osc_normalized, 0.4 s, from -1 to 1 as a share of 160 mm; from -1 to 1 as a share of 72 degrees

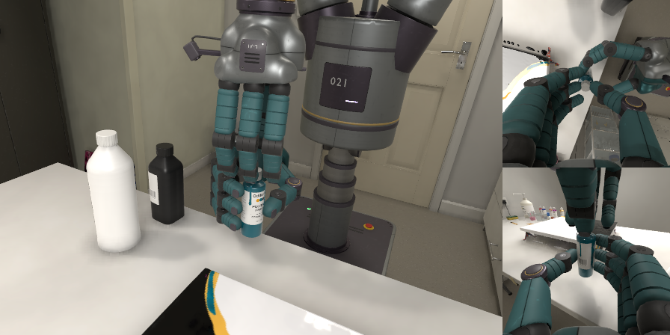R 804 3 869, 91 42 -8, 42 -91 2, 31, tips 0 -31 231, 37 27 234, 0 28 234, -37 29 234. L 810 4 956, 1 0 -100, -97 -26 -1, 18, tips 0 23 232, 37 -18 233, 0 -24 235, -37 -18 233. Camera 1301 235 1199, -82 -39 -42, -46 89 6

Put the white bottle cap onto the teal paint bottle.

[0.000, -0.001, 0.000, 0.000, 0.000, 0.000, 0.84, 0.000, 0.000, 0.000, 0.000, 0.000, 0.000, 0.000, 0.000, 0.000, 0.000, 0.000, 0.000, -0.006, 0.007, -0.004, 0.005, -0.001, -0.656, 0.96, 0.000, 0.000, 0.000, 0.000, 0.009, -0.002, 0.000, 0.000, 0.000, 0.000, 0.007, -0.002]
